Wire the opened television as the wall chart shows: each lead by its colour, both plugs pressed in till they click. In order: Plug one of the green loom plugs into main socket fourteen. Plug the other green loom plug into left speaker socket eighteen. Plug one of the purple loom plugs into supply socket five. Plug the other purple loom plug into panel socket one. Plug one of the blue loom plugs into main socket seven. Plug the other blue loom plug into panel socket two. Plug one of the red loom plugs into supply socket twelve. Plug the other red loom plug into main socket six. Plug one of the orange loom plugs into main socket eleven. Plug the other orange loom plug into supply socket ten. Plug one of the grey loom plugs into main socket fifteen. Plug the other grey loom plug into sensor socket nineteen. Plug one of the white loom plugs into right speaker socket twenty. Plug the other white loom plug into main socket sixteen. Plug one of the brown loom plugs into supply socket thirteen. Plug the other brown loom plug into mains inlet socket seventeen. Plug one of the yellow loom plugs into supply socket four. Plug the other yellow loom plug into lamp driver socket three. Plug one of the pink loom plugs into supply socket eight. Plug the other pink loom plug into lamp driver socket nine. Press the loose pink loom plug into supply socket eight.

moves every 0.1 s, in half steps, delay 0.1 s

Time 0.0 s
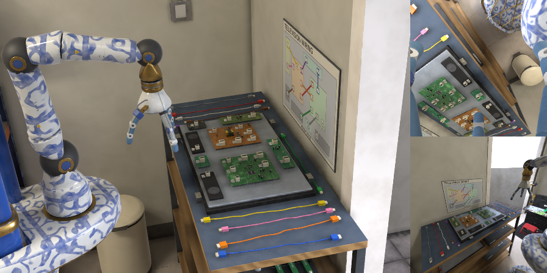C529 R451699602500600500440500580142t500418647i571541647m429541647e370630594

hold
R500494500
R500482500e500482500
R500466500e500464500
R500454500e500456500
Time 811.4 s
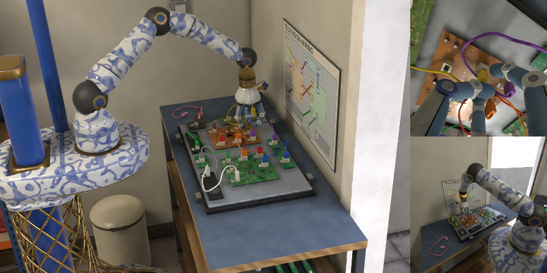C529 R521750709500600500519500402026t500513630i522512647m478512647e449648705

Rt500501496
Rt500501497
hold
Rt500501496
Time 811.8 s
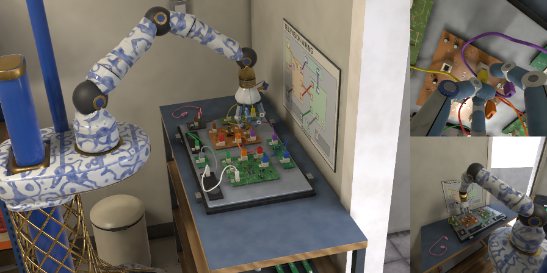C529 R521750709500600500519500402027t500514627i522512647m478512647e449648705

hold
hold
R500502500
R500504500
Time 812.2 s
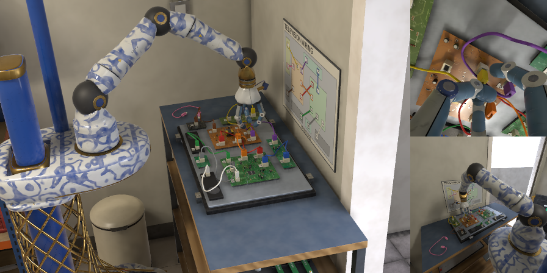C529 R521750709500600500519500402027t500515623i522512647m478512647e449648705

R500506500500502500500
R499508499501504499500
R499508499t500500501
R499506501
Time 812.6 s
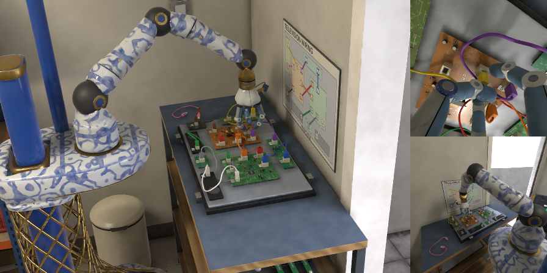C529 R520752709501600501517501402027t500515623i522512647m478512647e449648705

R499508501500496500500
R500508500500492497500t500499502
R500508497
R499508499499500501500t500499502
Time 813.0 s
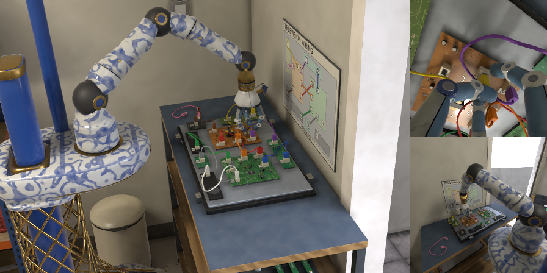C529 R520753709502600501521500402028t500516624i522512647m478512647e450649705

R501508501499504504500t500500499
R503510500500506506500t500499497
R501510499t500495500
R500510500t500492503
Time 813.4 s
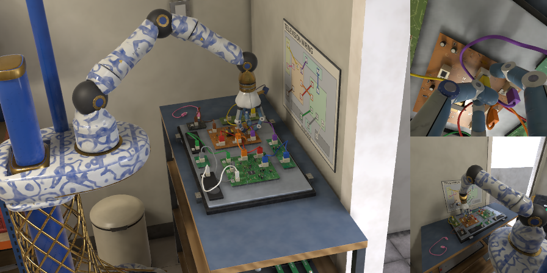C529 R521754709499600500518501402028t500516619i522512647m478512647e451650705

R499510499500496497500t500490504
R499512499501494496500t500491503
R500512500501498499500t500495500
R500512500500502503500t500500498
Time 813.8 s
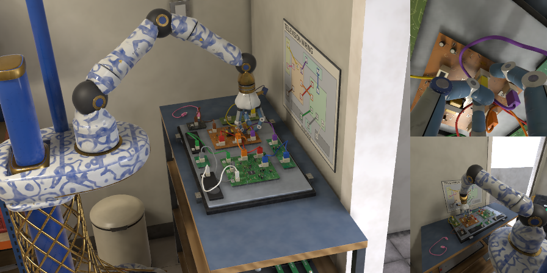C529 R521755709501600501520501402024t500510617i522512647m478512647e450650705

Rt500506498
Rt500510499
R499500499t500512503
R499496499t500511504
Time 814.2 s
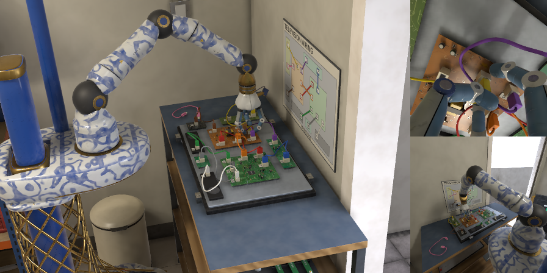C529 R521756709500600501520501402029t500517613i522512647m478512647e451651705

R500496497t500505508
Rt500496511
Rt500491510
Rt500489508
